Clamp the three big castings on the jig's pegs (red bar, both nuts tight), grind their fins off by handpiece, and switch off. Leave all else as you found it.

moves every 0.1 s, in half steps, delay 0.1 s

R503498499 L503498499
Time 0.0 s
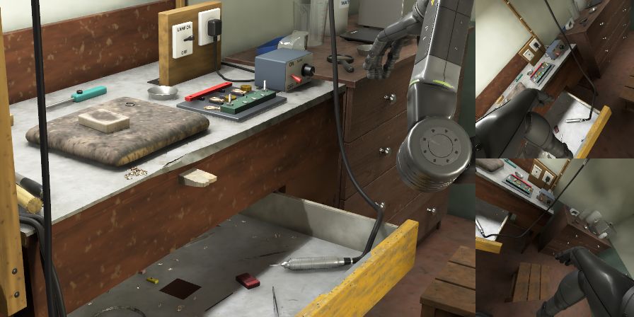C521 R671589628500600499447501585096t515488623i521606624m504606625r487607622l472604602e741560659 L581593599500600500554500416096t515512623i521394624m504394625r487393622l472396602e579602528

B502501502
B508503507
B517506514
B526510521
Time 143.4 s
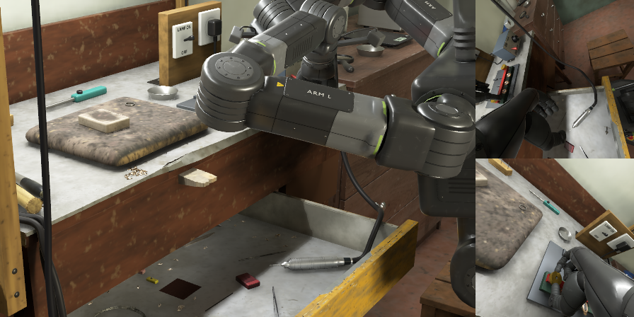C521 R501624667500600500424500564010t511530607i517564608m507545563r490543556l478542551e584564697 L547626618498596471495471404040t515480624i521426626m504426625r487425622l472424610e502584545

R503494499t499498500i500501500 L519620495506482501500
R507472508500498500500t499497500i500502500e515484502 L519624495506482501500
R516450521500486500500t500497500i500502500 L521622496506484501500
R529452542500452500500t501494500i499507499m500499503r500498502l500499502 L519620495506484501500
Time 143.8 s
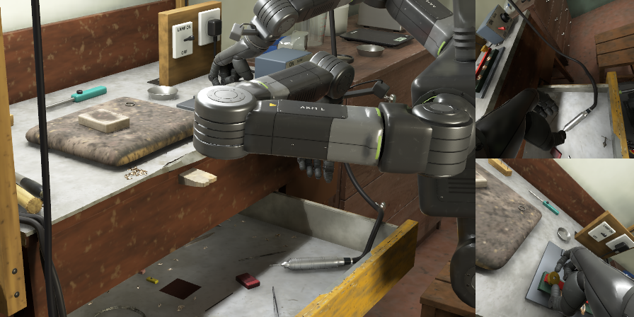C521 R502621668500600500423500564013t511527607i518566609m507545563r490543556l478542551e585563697 L550650617502597474507474404040t515480624i521426626m504426625r487425622l472424610e501596545

R543476562500420500500t504496499i499505499m500499506r500499504l501498503 L518612497508486502500
R551494573500406500500t504498499m500500507r501497505l501498505 L513594498510490503500
R549498572500410500500t504500500m500500506r500499506l501499503e598560567 L507574500509496505500
R546498568500414500500m500500505r500500504 L502564497509498508500
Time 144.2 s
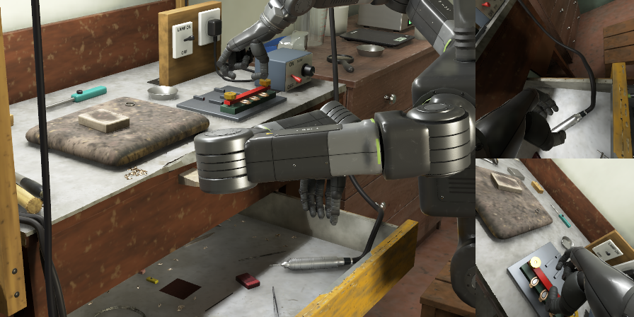C521 R510617679500600500402500517020t514523606i517571608m507544569r490540561l479539555e601569710 L553671617502598479515479403040t515480624i521426626m504426625r487425622l472424610e501613545

R544498564500416500500m500499504r500501503l500500502 L500562496509500508500e509542489
R542498559500416500500t501500500r500500502e532578530 L503562495509500508500e510542487
R534506549500432500500r500500502l500500502e513574521 L502546497508500507500e508534491
R526520535500456500500l500500502
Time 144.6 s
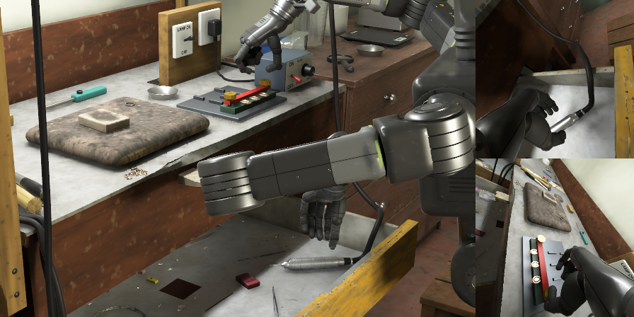C521 R518617692500600500408500462020t516523607i517571608m507543574r490541565l478539557e614581719 L554684617497599485516486402040t515480624i521426626m504426625r487425622l472424610e503622543

R515518518500478500500r500500501
Rl501500501 L499498497
R503500499
hold
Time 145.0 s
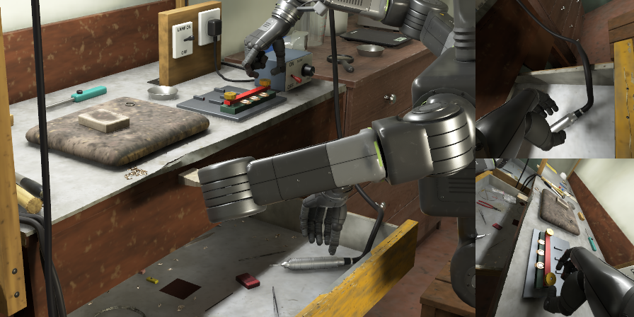C521 R521620696499600499414499449019t517523607i517571608m507543574r490541566l479539559e615588721 L553685617496599486516487402040t515480624i521426626m504426625r487425622l472424610e504624543

hold
hold
hold
L500498500
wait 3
R502506497
R502514497
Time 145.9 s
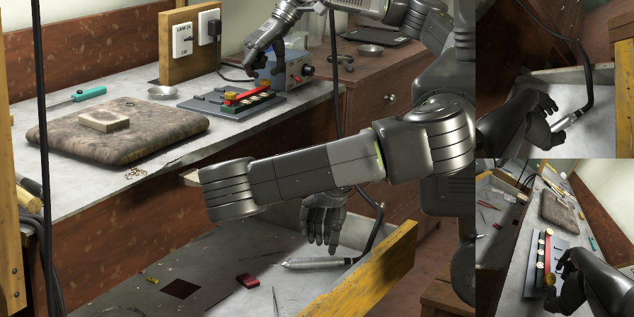C521 R521620696500600500414500449019t517523607i517571608m507543574r490541566l479539559e615588720 L553685617496599486516487402040t515480624i521426626m504426625r487425622l472424610e504624543

R502520497
R500518496
R500512496
hold
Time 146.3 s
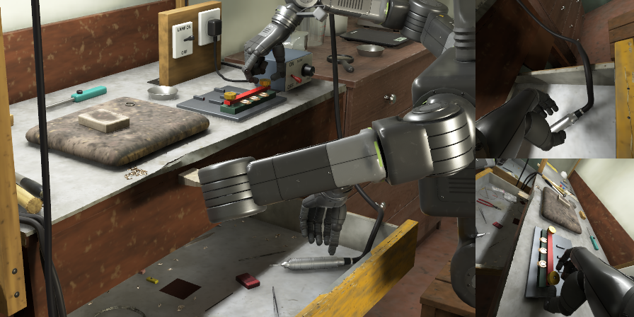C521 R521624696500600500414500449019t517523607i517571608m507543574r490541566l479539559e615589721 L553685617496599486516487402040t515480624i521426626m504426625r487425622l472424610e504624543

R501498498
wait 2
Rt501505500i501495500
hold
Ri501495500
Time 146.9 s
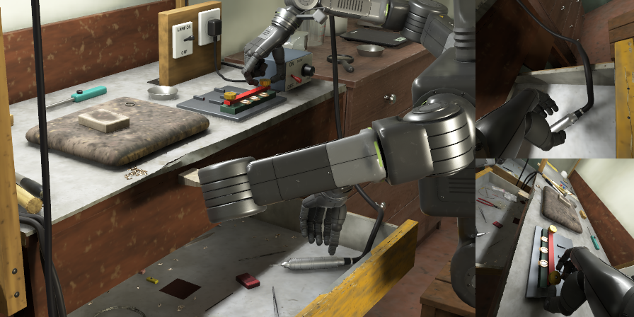C521 R521624696500600500414500449018t517524607i517570608m507543574r490541566l479539559e615590721 L553685617496599486516487402040t515480624i521426626m504426625r487425622l472424610e504624543

Rt500502500i500495500
Ri500495500
Rt499497500i500497500
Rt500506497i501493496m500500499r500500499l500500499
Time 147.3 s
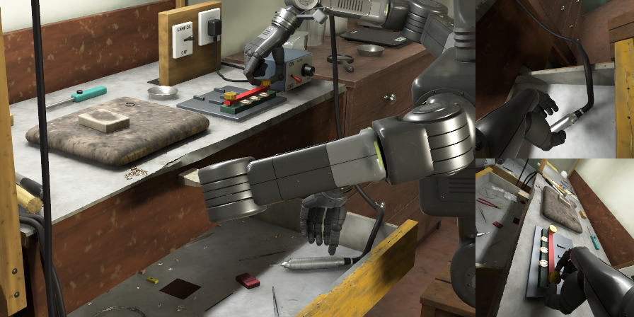C521 R521624696500600500414500449011t517527607i518564608m507543574r490541566l479539559e615590721 L553685617496599486516487402040t515480624i521426626m504426625r487425622l472424610e504624543

Rt502516493i503485491m500500497r500500497l500500497
Rt503523489i505480486
Rm500500497r500500497l501500497
R502496497503516499500t503523488i505477486m500500497r500500497
R502498497503544499500m500500497l501501498
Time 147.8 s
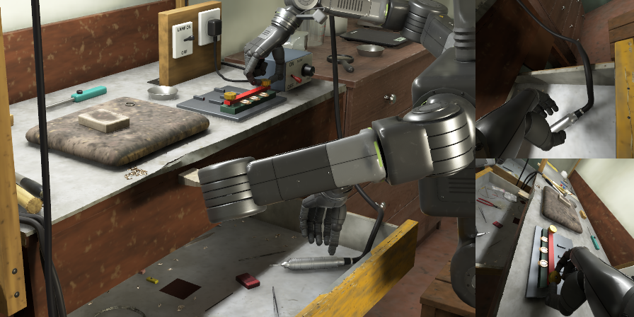C521 R521624696500600500414500449010t517528606i518563608m507543571r490540563l479539556e615590721 L553685617496599486516487402040t515480624i521426626m504426625r487425622l472424610e504624543

R504498498500566500500i505477485m500500497r500500497l500500498
R504498498499574502500e519476499
R505498496500576500500m500500497r500501497l500500498
R503498495500578500500
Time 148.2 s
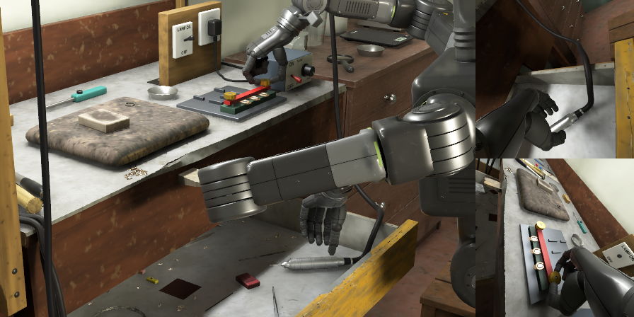C521 R521624696500600500401500484009t515529607i518563608m507543567r490540559l479540554e619587721 L553685617496599486516487402040t515480624i521426626m504426625r487425622l472424610e504624543

R503498495500562500500
R501498494502534501500m500501498r499501498l500501499
hold
hold
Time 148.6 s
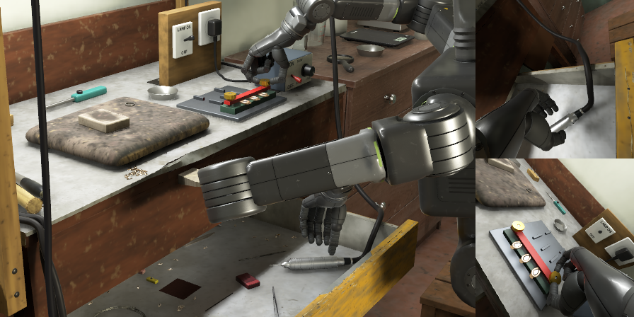C521 R521624696500600500403500524009t515529607i518563609m507544564r490541557l479540552e618583720 L553685617496599486516487402040t515480624i521426626m504426625r487425622l472424610e504624543

hold
R503498495501530498500
R501498494500554500500
R501498494500546500500
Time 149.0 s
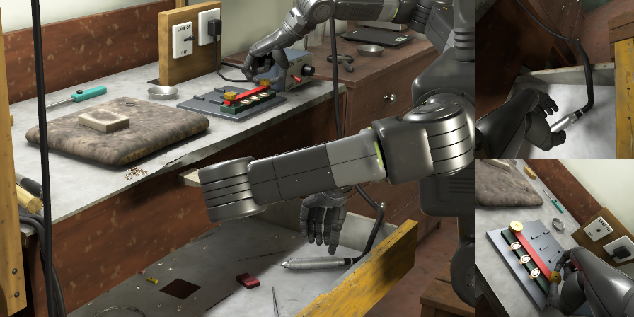C521 R521624696500600500405500530010t515529607i518563609m507544563r490542556l478541551e617583720 L553685617496599486516487402040t515480624i521426626m504426625r487425622l472424610e504624543

hold
R500498496501506498500t508523487m500501499r500501499l500501499
hold
hold
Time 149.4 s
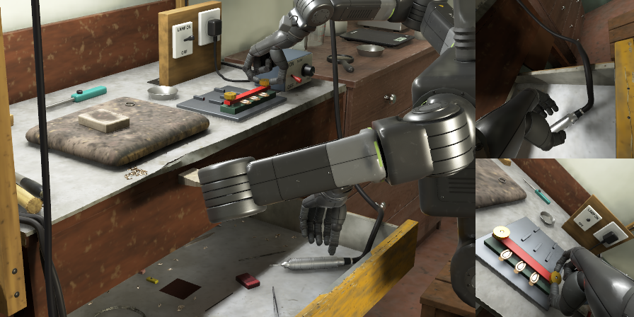C521 R521624696500600500413499549010t514529607i518563609m507545563r490542556l478542551e614581719 L553685617496599486516487402040t515480624i521426626m504426625r487425622l472424610e504624543

L499512497504500500500
L499524497507502500500
L500532496509502500500
L502532497509500500500
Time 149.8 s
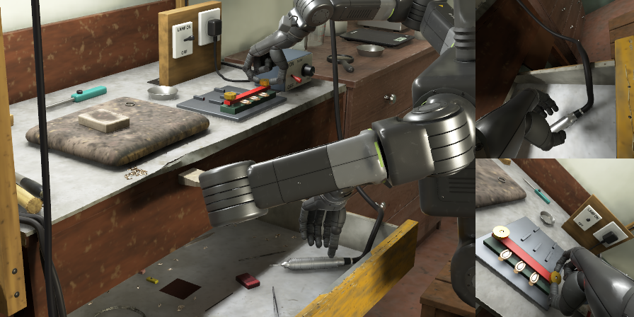C521 R521624696500600500413499549010t514529607i518563609m507545562r490543556l478542550e614581719 L553689617497599489516490402040t515480624i521426626m504426625r487425622l472424610e505628540

L500532496508500502500
L500530496508500502500
L500520496
hold
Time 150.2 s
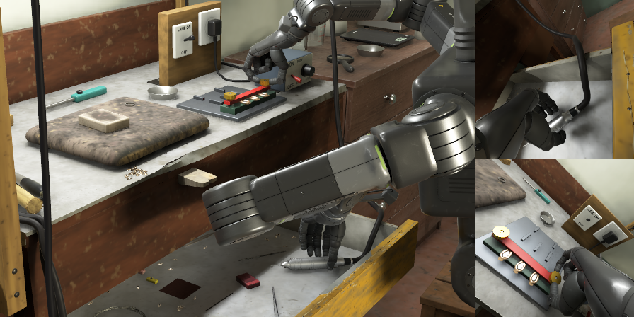C521 R521624696500600500413499549010t514529607i518563609m507545562r490543556l478542550e614581719 L553694617495600494515495401040t515480624i521426626m504426625r487425622l472424610e507632537

hold
Lt500497500i500503500m500503500r500503500l500501500
Lt500495500i500505500m500505500r500505500l500503500
Lt500495500i500506500m500505500r500505500
L500500496500500500500t500495500i500506500m500505500r500505500l500504500
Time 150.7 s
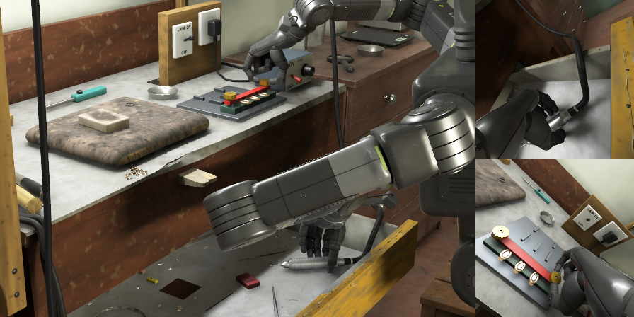C521 R521624696500600500413499549010t515529607i518563609m507545562r490543556l478542550e614581719 L553695617495600495516496401035t515478625i521428626m504428625r487428622l472425610e507633536

Rt508523486 Lt499496500i500506500m500505500r500505500l500504500
Lt499496500i500506500m500505500r500505500l500504500
Lt500501500i500506500m500505500r500505500l500505500
Li500507500m500505500r500505500l500506500
